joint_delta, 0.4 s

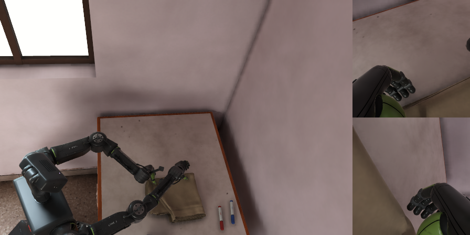R joints 82 4 -79 25 83 -44 -66, 763 -95 57, 52 -31 -80, 34 93 -14, 47, tips 15 16 124, 21 77 125, 4 78 125, -12 77 121, -27 79 109. L joints 89 1 -98 71 58 -92 149, 588 -30 60, 30 -29 -91, -38 -91 16, 46, tips 15 -16 124, 21 -77 125, 4 -77 125, -12 -77 122, -28 -79 109. Torso joints 349. Base. Camera 48 -705 1673, 43 47 -77, 83 -55 13

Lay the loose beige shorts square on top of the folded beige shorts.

R503478508465506500480499t500501500i500500500m500500500r500500500l500500500 L501507501504500501497501t500500500i500500501m500500500r500500500l500500500 B500500500
